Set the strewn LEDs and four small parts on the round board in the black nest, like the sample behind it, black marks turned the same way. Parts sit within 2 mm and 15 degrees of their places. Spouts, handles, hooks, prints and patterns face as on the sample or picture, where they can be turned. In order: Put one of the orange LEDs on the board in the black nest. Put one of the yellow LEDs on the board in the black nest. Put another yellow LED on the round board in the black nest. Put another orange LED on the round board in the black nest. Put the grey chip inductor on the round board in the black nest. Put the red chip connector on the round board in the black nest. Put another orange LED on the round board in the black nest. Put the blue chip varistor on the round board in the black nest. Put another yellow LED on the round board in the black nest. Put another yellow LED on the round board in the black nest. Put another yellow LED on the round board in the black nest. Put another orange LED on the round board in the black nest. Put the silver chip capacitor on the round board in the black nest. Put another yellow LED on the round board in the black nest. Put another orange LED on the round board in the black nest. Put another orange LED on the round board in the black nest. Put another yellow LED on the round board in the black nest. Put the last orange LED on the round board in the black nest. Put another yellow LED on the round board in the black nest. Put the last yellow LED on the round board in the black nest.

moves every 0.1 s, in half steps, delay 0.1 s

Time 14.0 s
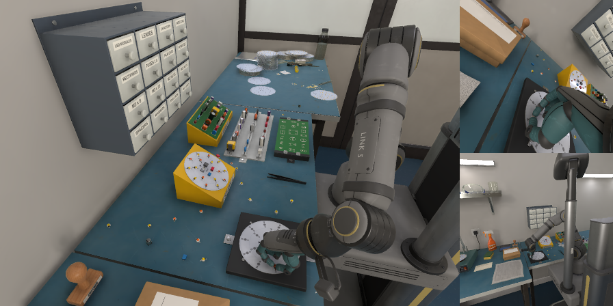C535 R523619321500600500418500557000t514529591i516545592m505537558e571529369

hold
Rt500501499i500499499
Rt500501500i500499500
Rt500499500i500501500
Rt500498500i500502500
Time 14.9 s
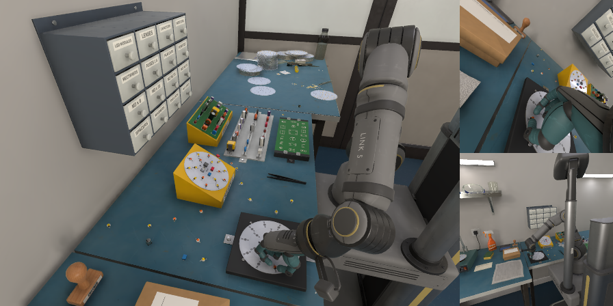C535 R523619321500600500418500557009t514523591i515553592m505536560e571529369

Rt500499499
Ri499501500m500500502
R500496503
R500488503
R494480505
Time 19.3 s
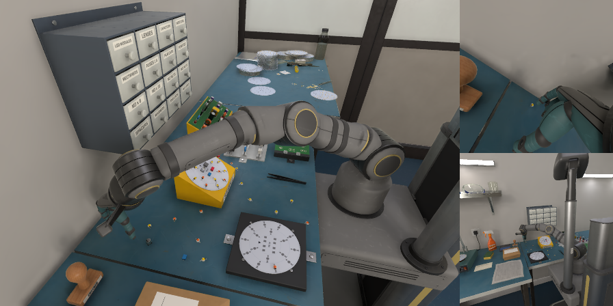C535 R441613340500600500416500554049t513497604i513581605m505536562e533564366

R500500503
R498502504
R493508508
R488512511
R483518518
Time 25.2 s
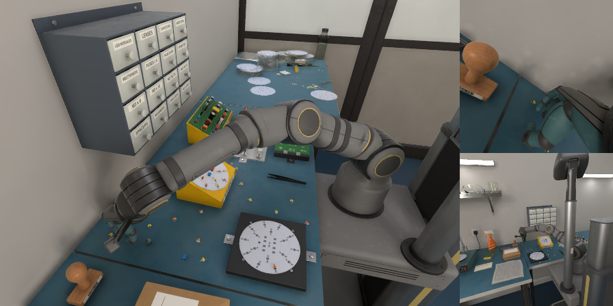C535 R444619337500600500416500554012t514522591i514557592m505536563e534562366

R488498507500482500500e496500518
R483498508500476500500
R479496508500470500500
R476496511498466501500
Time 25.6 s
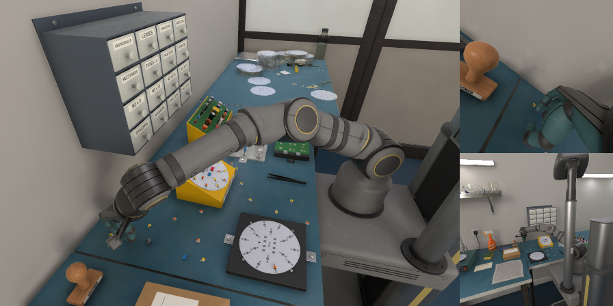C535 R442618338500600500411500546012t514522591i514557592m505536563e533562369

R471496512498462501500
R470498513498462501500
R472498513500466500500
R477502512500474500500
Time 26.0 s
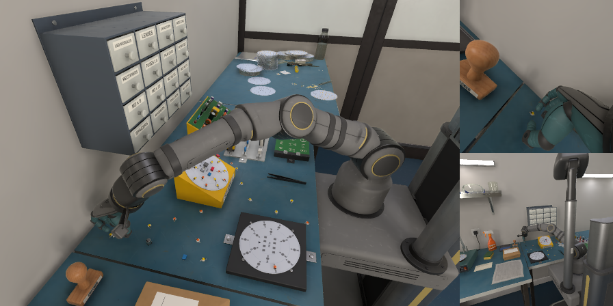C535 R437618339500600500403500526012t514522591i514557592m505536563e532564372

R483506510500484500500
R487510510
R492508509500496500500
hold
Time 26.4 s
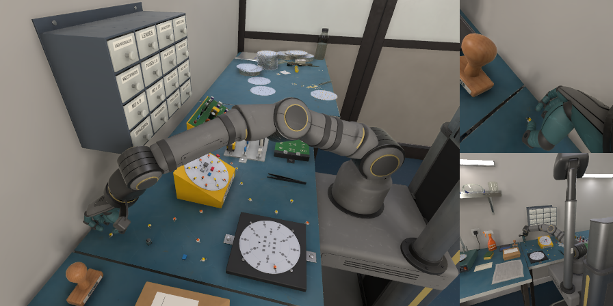C535 R434619341500600500401500516012t514522591i514557592m505536563e531566373

R498502504
hold
hold
R500506503498506501500t500502500i500497500
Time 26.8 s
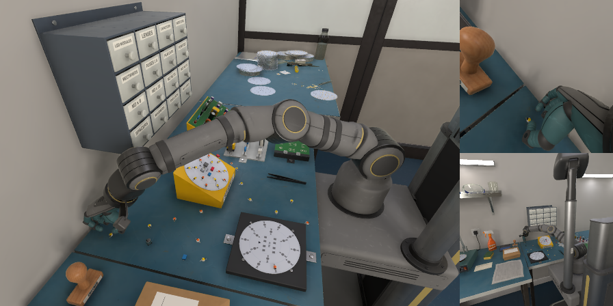C535 R433620341500600500401500516012t514522591i514557592m505536563e530566374

R500512503498510501500t500505500i500495500
R500516503500510500500i500495500
R500514500500506500500i501495500
R501510502i501494500
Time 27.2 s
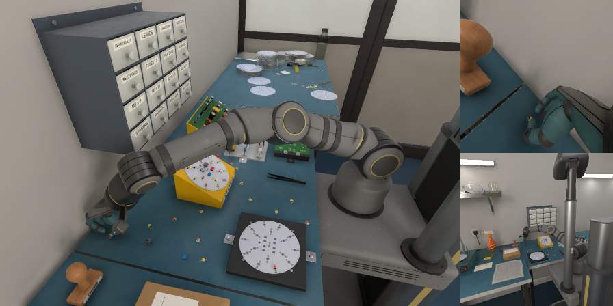C535 R433622341500600500402500520005t514526591i515552592m505536563e530567373

Ri501494500
Rt500502500i500494500
Ri500494499
R500498500t501503500
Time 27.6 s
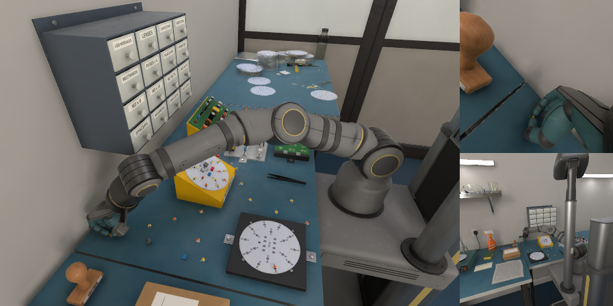C535 R433623341500600500402500521000t514528591i516545592m505536563e530567373

Rt500504500
Rt500501499i500499499
Rt500502498i500498498m500500498
Rt501502498i501496498
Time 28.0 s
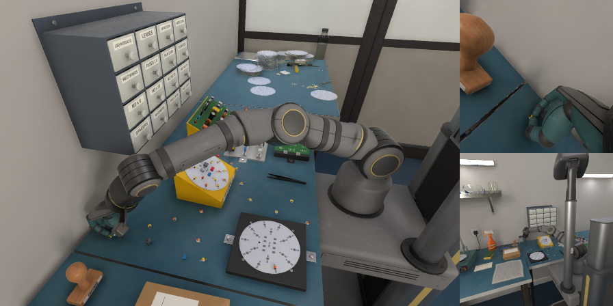C535 R433623341500600500402500521000t514529591i516544592m505536562e530568373

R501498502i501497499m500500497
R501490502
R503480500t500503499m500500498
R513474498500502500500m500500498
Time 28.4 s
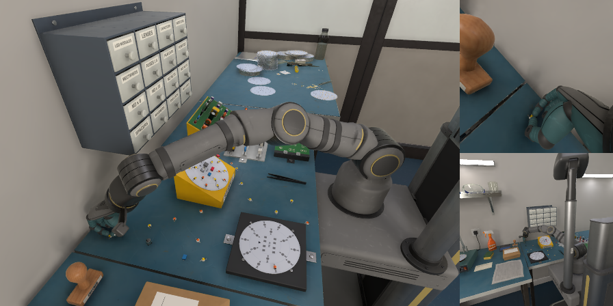C535 R433622341500600500402500521000t515529591i516544592m505536559e530567373

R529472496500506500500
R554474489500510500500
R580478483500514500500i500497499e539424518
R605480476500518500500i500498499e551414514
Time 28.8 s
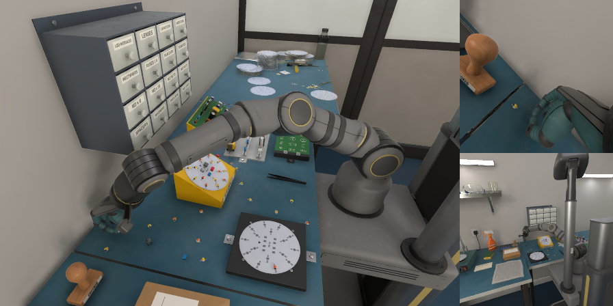C535 R441618339500600500403500525000t515531590i517542591m505536558e534558374

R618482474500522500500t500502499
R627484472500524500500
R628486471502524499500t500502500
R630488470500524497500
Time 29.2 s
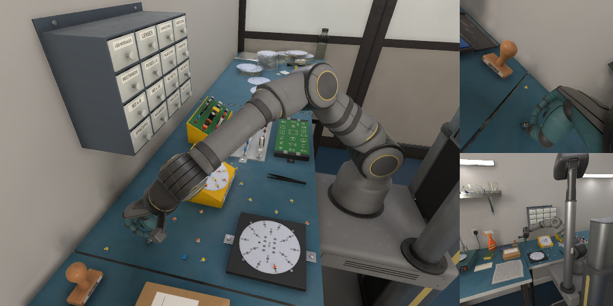C535 R461615335499600500407499537000t515531590i517541591m505536558e545544375

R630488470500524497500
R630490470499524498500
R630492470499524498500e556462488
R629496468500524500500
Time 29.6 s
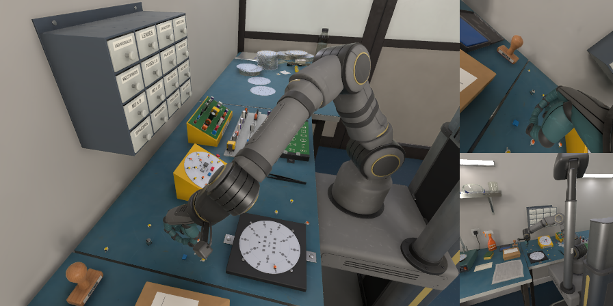C535 R482614329499600500413499550000t514532590i517541591m505536558e556536372

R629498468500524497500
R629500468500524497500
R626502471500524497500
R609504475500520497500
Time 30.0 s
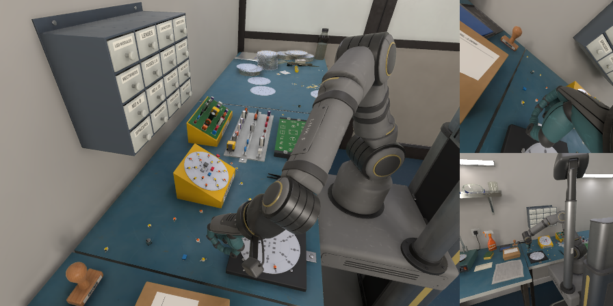C535 R504614324499600500421499561000t514532590i517541591m505536558e564531370

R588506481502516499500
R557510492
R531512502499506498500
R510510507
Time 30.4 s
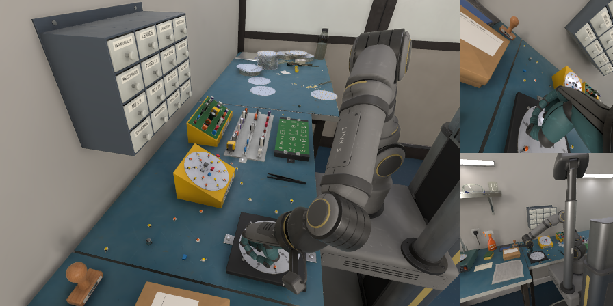C535 R516615322499600501426499567000t514532590i516541591m505536558e567530368

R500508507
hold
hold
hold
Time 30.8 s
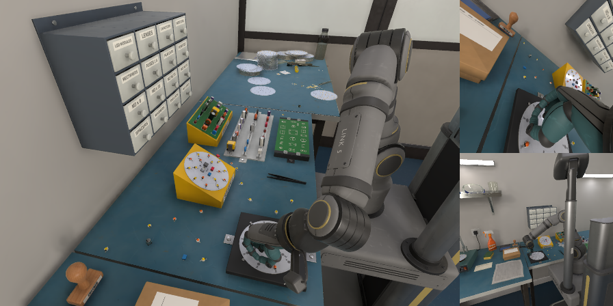C535 R516616323500600500426500567000t514532590i516541591m505536558e567530368

hold
Ri500501500
Rt500496501i499506501m500500502
Rt500492501i498513501m500500504
Rt500490501i498514500m500500504
Rm500500502
Rt500496500m500500501
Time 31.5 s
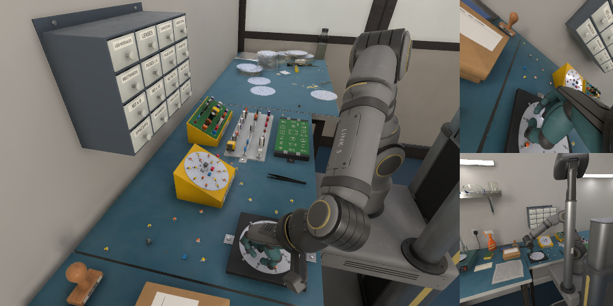C535 R516616323500600500426500567008t514524591i515554592m505536561e567530368

Rt500499499
hold
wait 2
R485498504500496500500
R465496506500492500500
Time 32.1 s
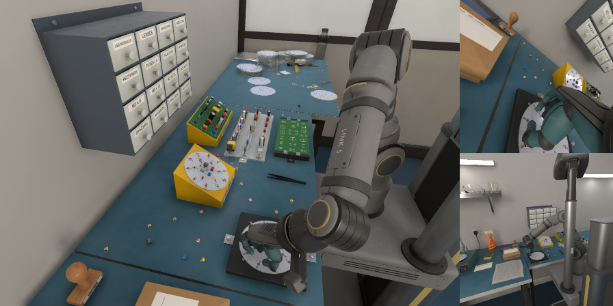C535 R515616323500600500426500567012t514522590i514557591m505536562e567530368

R434494509500484500500
R411492512500480500500
R388492514500474500500
R371492515500470500500e448524517
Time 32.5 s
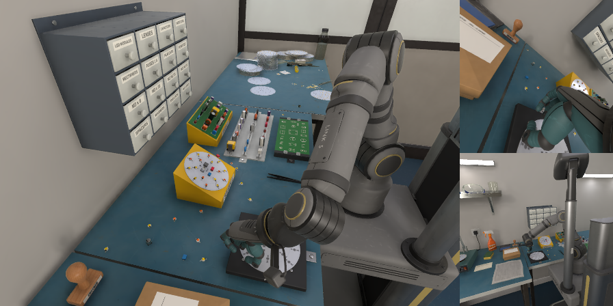C535 R503615324500600500419500559012t514522590i514557591m505536562e563532369

R362494516500466500500e439532519
R358494517498464501500
R358498517500464503500
R356500516500466503500
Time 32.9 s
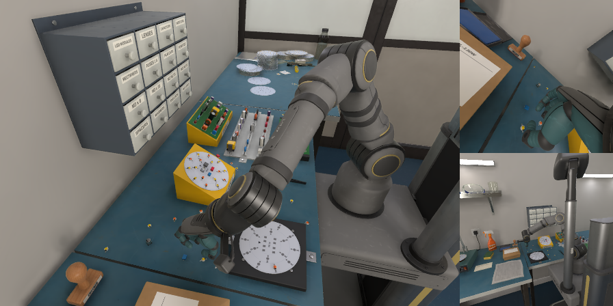C535 R479614327501600500409501542012t514522590i514557591m505536562e553538372

R356504516500466503500
R356506516498466501500
R356510516498464501500
R359512516498466501500
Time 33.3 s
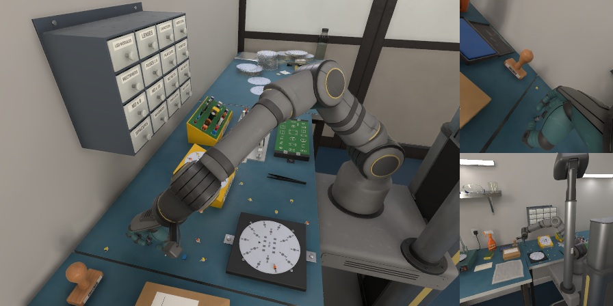C535 R456615329501600500403501523012t514522590i514557591m505536562e541549373

R378514514498470501500
R402514513500478503500
R437516513500486503500
R461516512500492503500
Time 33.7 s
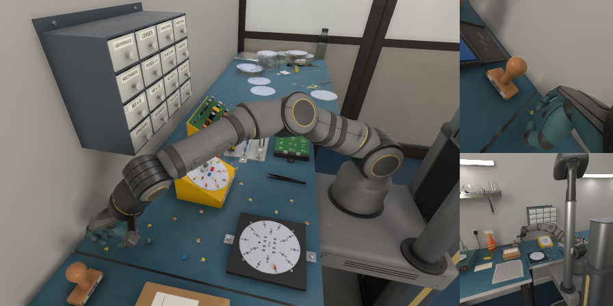C535 R438618331500600501400500509012t514522590i514557591m505536562e532564371

R482512509
R489508506
hold
hold
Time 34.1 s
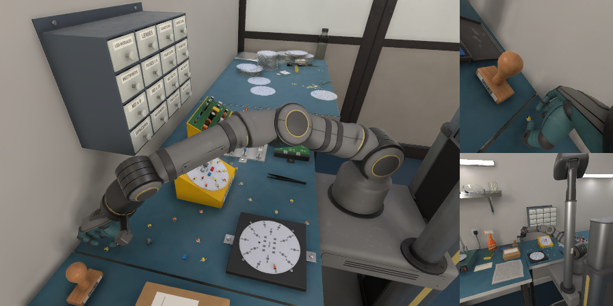C535 R435620332500600500400500507012t514522590i514557591m505536562e531567370

hold
R501498502
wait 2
R500506500500484500500t500502500i500498500
R499512498500470500500t500505500i500495500
R497516500500464500500
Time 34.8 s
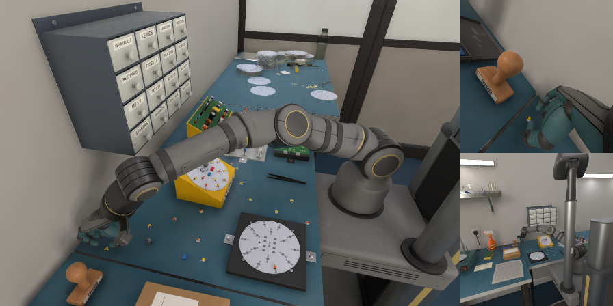C535 R435620332500600500400500504010t514523590i514556591m505536562e530567371

R497514500500470500500i500495500
Ri500495500
R501504502t500501500i500495500
R501500502498498501500t500501500i500495500
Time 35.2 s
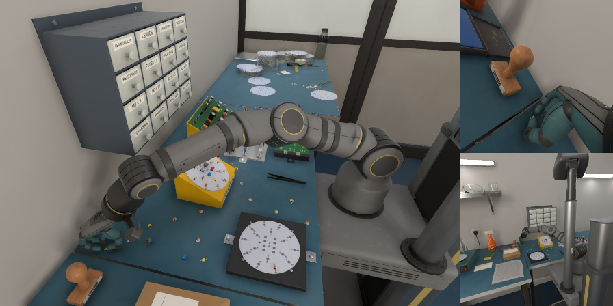C535 R434623332500600501401500488003t514527590i515550592m505536562e530568374

Rt500502500i500495500
Rt500503500i501495500
Rt500504500i501495499
Rt500504500
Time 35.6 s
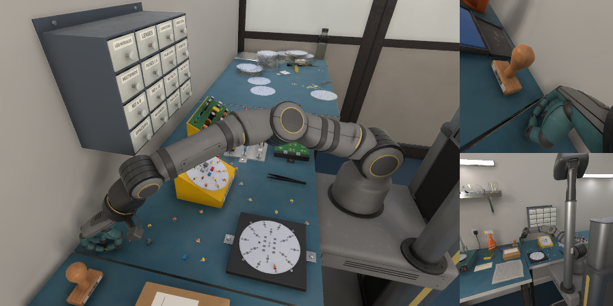C535 R434623332499600500401499487000t514529591i516545592m505536562e530568374

Rt500501499i500498499
Ri500498498m500500498
R501498502
R501490502t501503499i501497499m500500498
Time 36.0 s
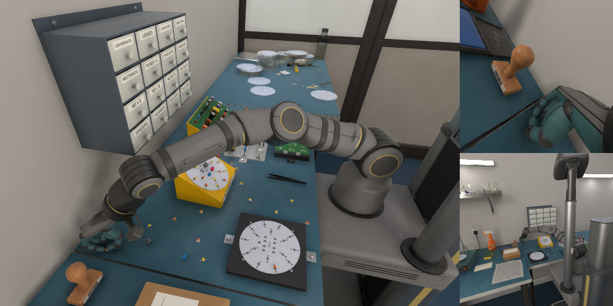C535 R434623332499600500401499487000t514529591i516545592m505536561e530568374

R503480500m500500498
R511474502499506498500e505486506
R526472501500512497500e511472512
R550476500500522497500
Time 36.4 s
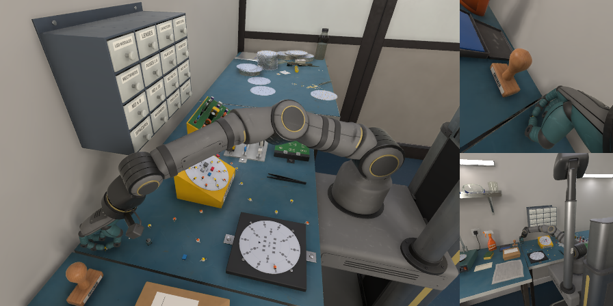C535 R435620332500600500401500489000t515529591i516544592m505536559e531566375

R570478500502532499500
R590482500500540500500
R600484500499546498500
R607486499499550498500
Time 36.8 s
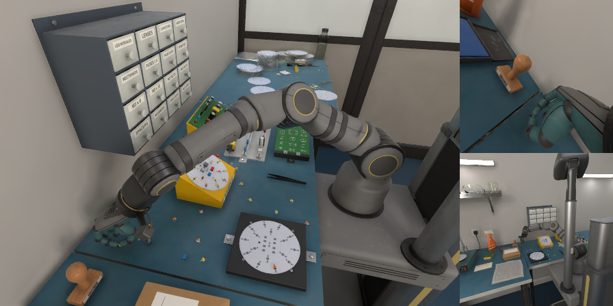C535 R447617331500600500400500507000t515529591i516544592m505536559e538552376

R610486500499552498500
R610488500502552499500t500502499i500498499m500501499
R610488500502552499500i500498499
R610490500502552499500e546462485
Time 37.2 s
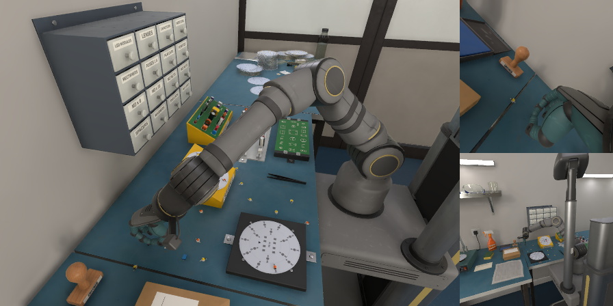C535 R465615331500600500406500535000t515531590i517542591m505537558e548542373

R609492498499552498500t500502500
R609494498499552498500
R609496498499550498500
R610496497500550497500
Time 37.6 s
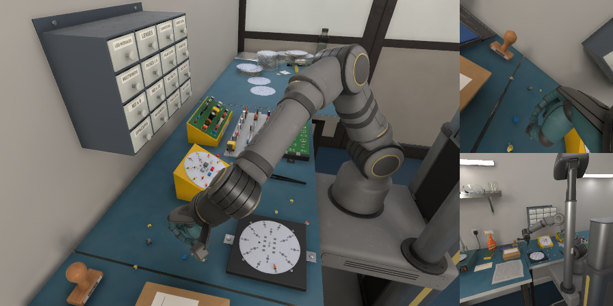C535 R483614331500600499421500561000t515532590i516542591m505537558e555536371

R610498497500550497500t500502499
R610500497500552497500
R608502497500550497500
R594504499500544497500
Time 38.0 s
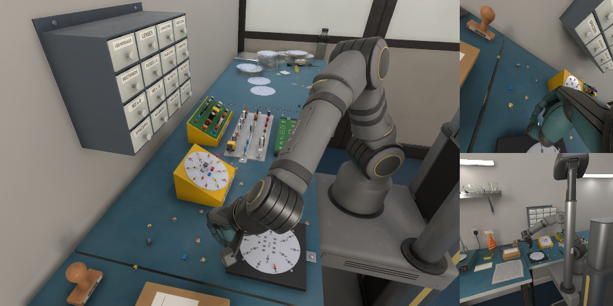C535 R502614331500600499442500582000t515532590i516542591m505537558e561533369

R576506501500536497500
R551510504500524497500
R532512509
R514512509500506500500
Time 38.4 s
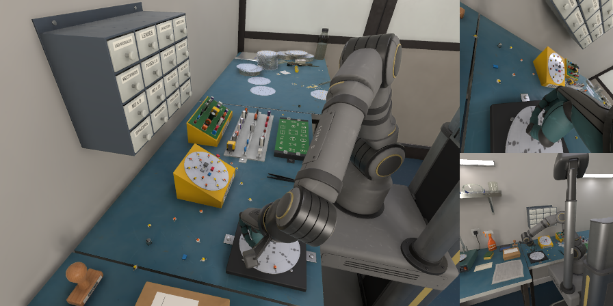C535 R514615331500600499459500591000t515532590i516542591m505537558e564532368

R506508508
hold
hold
hold
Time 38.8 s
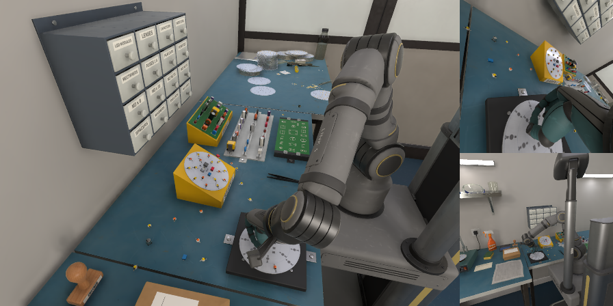C535 R515616332500600500461500592000t515532590i516542591m505537558e564532368

Rt500500499i500500499
Rt500496500i499506500m500500502
Rt499492501i498512500m500499503
Rt500490502i498514501m500500504
Rt500493500m500499503
Rm500500502
